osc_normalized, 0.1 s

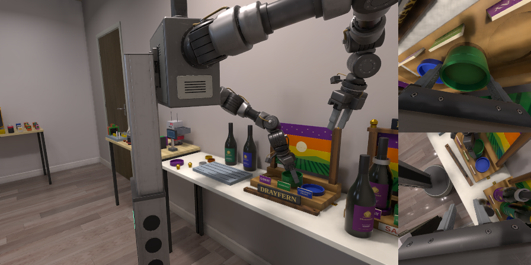R 506 -293 391, -4 34 -94, 99 10 0, 40. L 592 23 81, 36 -12 -93, 32 95 0, 98. Base. Camera -182 -925 542, 29 94 -19, 95 -31 -4

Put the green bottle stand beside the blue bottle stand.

[0.000, 0.000, 0.000, 0.000, 0.000, 0.000, 0.27, -0.005, -0.003, -0.023, -0.006, -0.018, 0.014, -0.69, 0.000, 0.000, 0.000]
